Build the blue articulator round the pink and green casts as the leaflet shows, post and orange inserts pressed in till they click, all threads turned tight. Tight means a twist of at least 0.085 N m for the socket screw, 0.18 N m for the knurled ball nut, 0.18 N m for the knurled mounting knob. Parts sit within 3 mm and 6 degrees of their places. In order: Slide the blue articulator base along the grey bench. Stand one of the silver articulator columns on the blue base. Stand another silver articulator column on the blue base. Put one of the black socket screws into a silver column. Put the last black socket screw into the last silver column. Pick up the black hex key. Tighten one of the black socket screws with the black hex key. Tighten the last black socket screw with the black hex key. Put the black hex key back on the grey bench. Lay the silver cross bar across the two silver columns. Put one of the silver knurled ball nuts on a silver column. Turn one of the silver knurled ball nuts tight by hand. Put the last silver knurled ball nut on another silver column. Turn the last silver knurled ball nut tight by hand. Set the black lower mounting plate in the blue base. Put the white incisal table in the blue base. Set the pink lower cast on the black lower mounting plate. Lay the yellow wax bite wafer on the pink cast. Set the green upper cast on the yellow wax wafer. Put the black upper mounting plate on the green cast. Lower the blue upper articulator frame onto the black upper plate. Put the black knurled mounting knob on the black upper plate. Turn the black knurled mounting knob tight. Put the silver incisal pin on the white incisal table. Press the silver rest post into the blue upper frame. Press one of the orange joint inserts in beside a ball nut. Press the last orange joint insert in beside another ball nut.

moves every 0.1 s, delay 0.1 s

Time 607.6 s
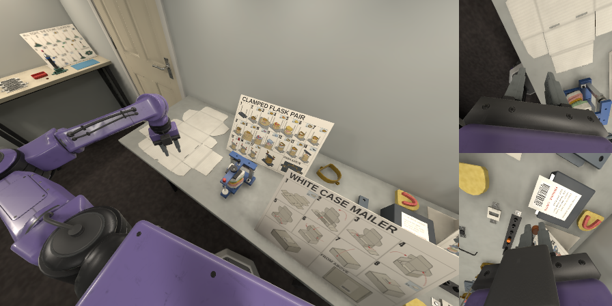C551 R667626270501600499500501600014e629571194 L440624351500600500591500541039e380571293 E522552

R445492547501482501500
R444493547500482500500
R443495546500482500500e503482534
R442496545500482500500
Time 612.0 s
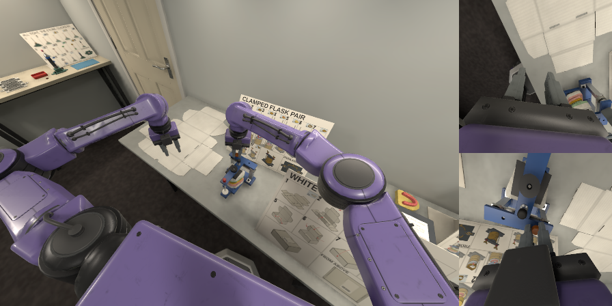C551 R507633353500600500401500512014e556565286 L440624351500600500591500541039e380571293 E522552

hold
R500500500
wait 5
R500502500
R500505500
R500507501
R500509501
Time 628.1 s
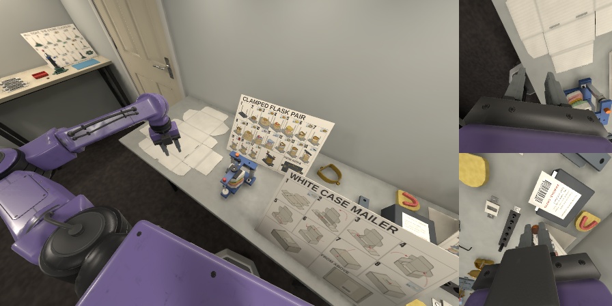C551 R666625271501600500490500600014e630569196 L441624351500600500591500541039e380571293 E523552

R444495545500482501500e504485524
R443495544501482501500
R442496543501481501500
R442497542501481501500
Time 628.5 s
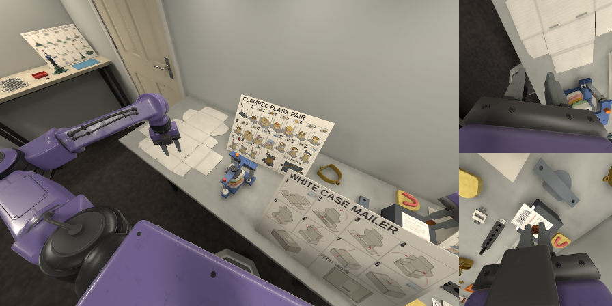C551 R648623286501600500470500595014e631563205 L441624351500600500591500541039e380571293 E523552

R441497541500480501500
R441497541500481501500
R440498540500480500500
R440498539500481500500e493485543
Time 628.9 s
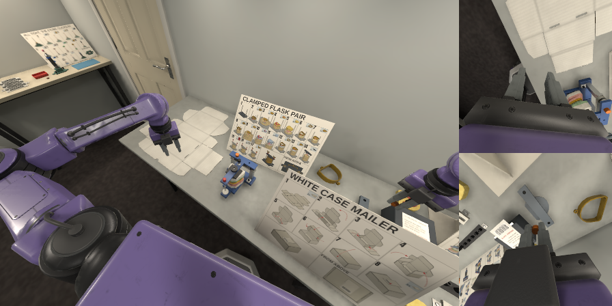C551 R629622299500600500449501586014e630556218 L441624351500600500591500541039e380571293 E523552

R439499537500480500500
R439499537501481501500
R438500536501481501500
R437500535501481501500
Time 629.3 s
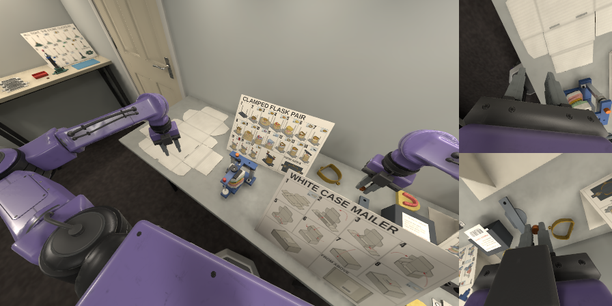C551 R609621312501600500431501573014e626551233 L441624351500600500591500541039e380571293 E523552

R437500534500481501500e479493548
R436500533500482501500e476496548
R436500532500482501500e474499547
R435501531501483501500e470499546
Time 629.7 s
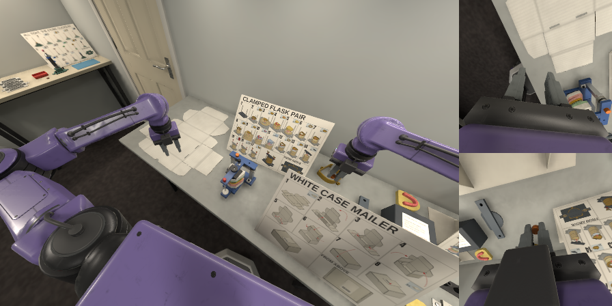C551 R588621323500600499417501556014e618549249 L441624351500600500591500541039e380571293 E523552

R435501530501483500500e467500544
R434502529501484500500e464503543
R434502527500485500500
R433502526500485501500
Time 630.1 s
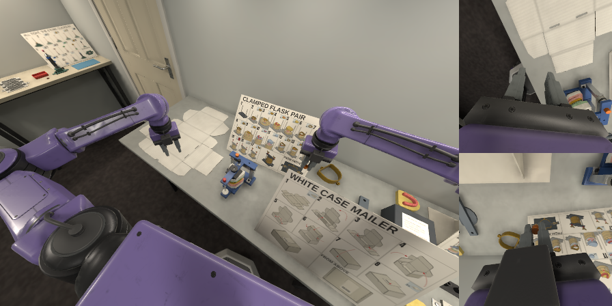C551 R566621333501600500408501539014e606550264 L441624351500600500591500541039e380571293 E523552

R432503523500486501500
R432503521501487501500
R431505518501488501500e452510530
R432506515501489501500e452511526
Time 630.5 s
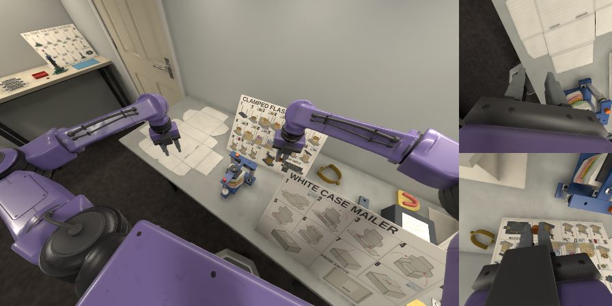C551 R544622341500600499403501524014e590551276 L441624351500600500591500541039e380571293 E523552

R437509509501491500500e456512521
R447512504501492500500e463511516
R464515500
R481517499
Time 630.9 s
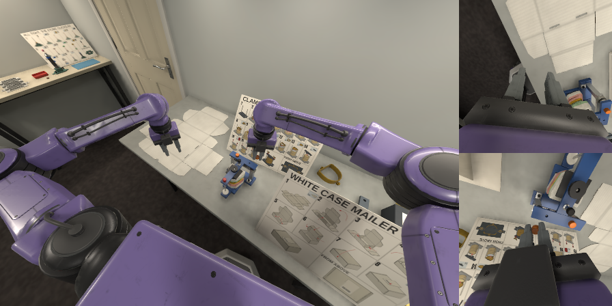C551 R524625344501600500401501513014e577555282 L441624351500600500591500541039e380571293 E523552

R494513499500499501500
hold
hold
hold
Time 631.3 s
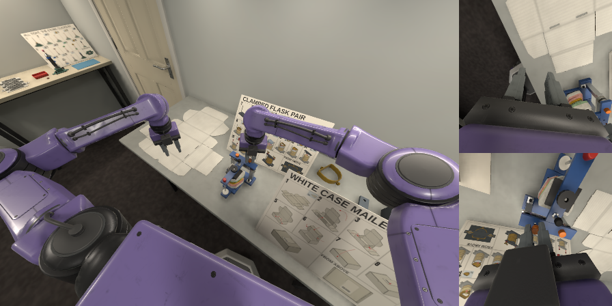C551 R520629344500600500401500512014e576557283 L441624351500600500591500541039e380571293 E523552

R500500500
R500501500
R501503500
R501505500
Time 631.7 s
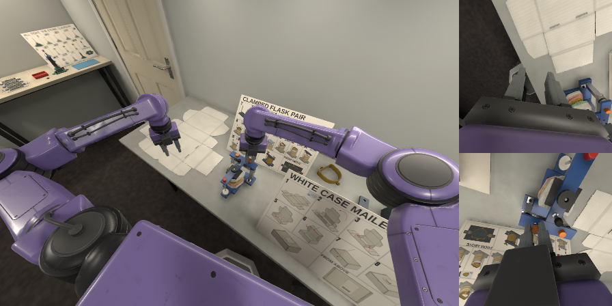C551 R521629344500600500401500512014e576557283 L441624351500600500591500541039e380571293 E523552

R500506500
R500507500
R500507500
R500508500
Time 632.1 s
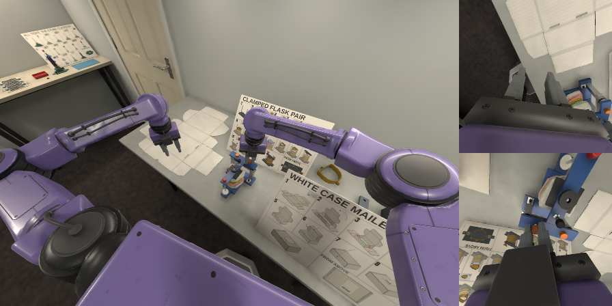C551 R521631344500600500401500512014e576558283 L441624351500600500591500541039e380571293 E523552

R500507500
hold
hold
R500500500
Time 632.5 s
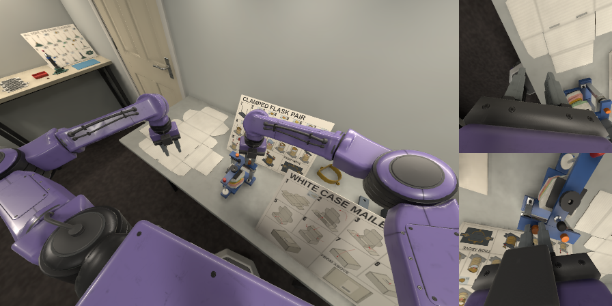C551 R521633344500600500401500512014e576559283 L441624351500600500591500541039e380571293 E523552

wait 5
R500502500
R500505500
R500507500
R501509501
R501511501
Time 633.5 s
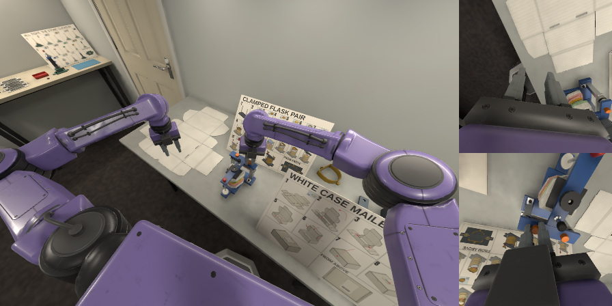C551 R521633344500600500401500512014e575559284 L441624351500600500591500541039e380571294 E523552

R501512501
hold
hold
R500508501
R500505500
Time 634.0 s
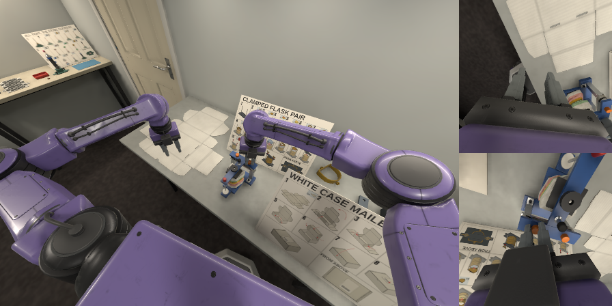C551 R521634345500600500401500512014e575559284 L441624352500600500591500541039e380571294 E523552

R500502500
R500500500
R500499499
R500498499
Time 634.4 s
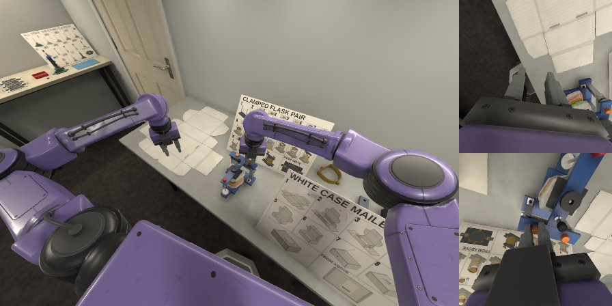C551 R521633344500600500401500512014e575559283 L441624351500600500591500541039e380571293 E523552

hold
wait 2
R500500500
R500501500
hold
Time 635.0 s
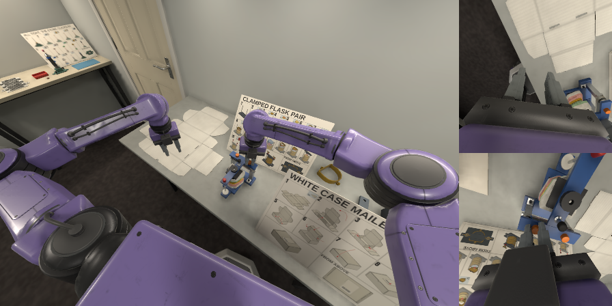C551 R521633344500600500401500512014e575558283 L441624351500600500591500541039e380571293 E523552

R500501500500500500511
R500501500
hold
hold
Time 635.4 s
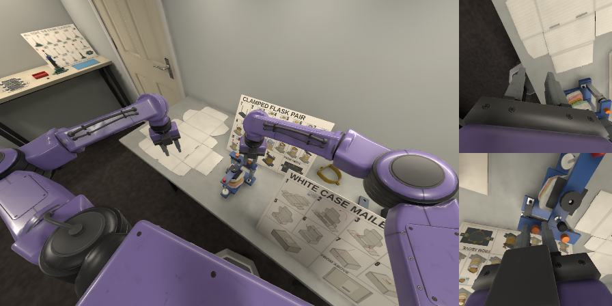C551 R521634344500600500401500512025e575559283 L441624351500600500591500541039e380571293 E523552

hold
hold
R500492500 L500500500500500500540
R503483501 L500500500500500500540
R513475506500502500500 L500500500500500500540
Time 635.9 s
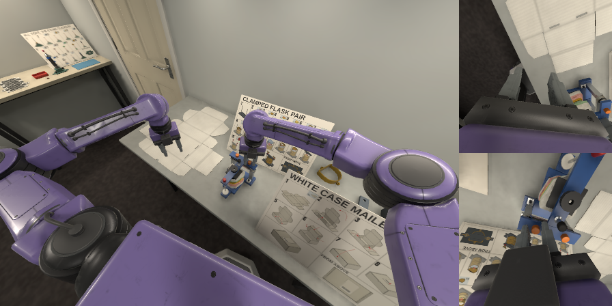C551 R521632344500600500401500512025e575557283 L441624351500600499591500541079e380571293 E523552

R526473510500504500500 L500500499500500500515
R542472512500507500500
R553471510500509500500e528489488
R560470503500511500500e535487483
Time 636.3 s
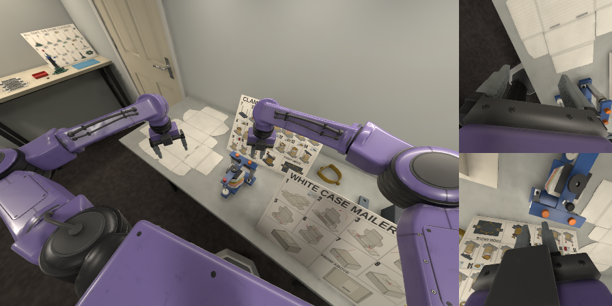C551 R532622347500600500402500518025e581553280 L441624351500600499591500541094e380571293 E523552

R561470495500512500500e538485479 L501499500
R559469486500513500500e539480474
R556468479500514500540e539477469
R553468471499515500540e540478464
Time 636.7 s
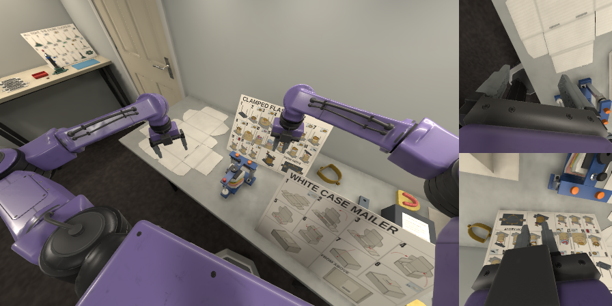C551 R552612345500600501405499532025e594547272 L441624351500600499591500541094e380571293 E523552

R550469465499515500540
R545469459499515500539
R541470454499514499500
R534471448499513499500
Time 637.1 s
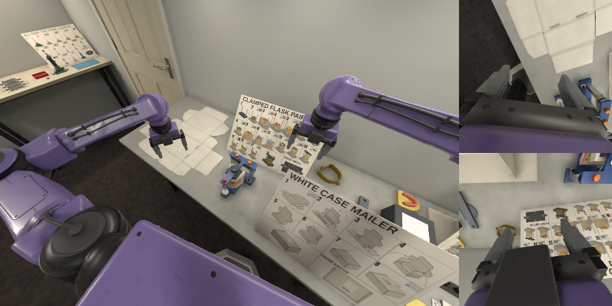C551 R568601332500600501412499548094e607540257 L441624351500600499591500541094e380571293 E523552

R527472444499512500500e528486447
R518475441499511500500e525490447
R510479442499509500500
R503485452498507500500 L500500500
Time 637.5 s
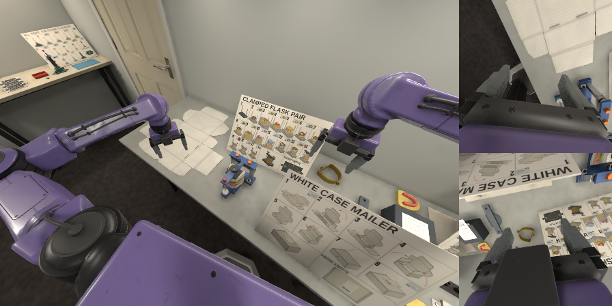C551 R576592313500600501420499559094e617536239 L441624351500600499591500541094e380571293 E523552

R498491464498505500500
R497496480
R497499491
hold
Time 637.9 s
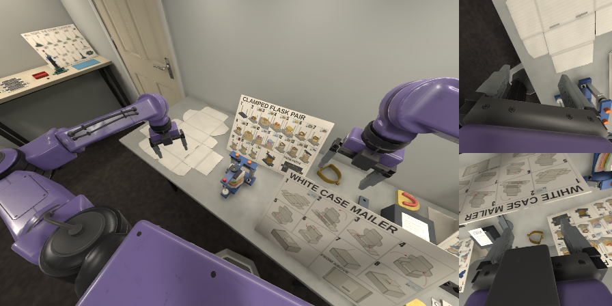C551 R576590304500600500422500563094e619534232 L441624351500600499591500541094e380571293 E523552

hold
hold
hold
hold
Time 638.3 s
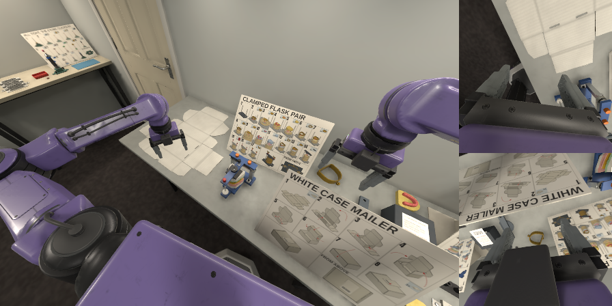C551 R575590304500600500422500563094e618534232 L441624351500600499591500541094e380571293 E523552

hold
hold
hold
hold
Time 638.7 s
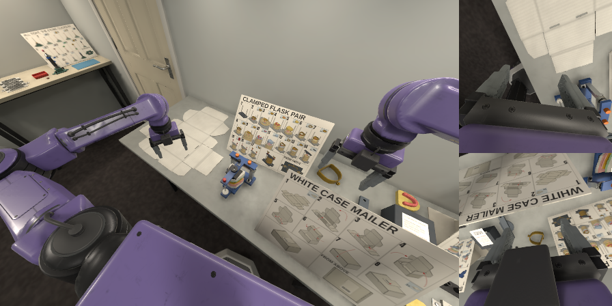C551 R575590304500600500422500563094e618534232 L441624351500600499591500541094e380571293 E523552

hold
hold
hold
hold
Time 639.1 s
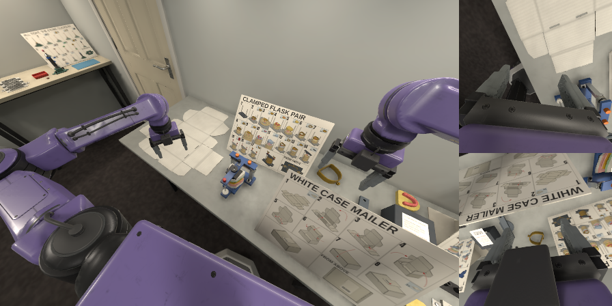C551 R575590304500600500422500563094e618534232 L441624351500600499591500541094e380571293 E523552

done
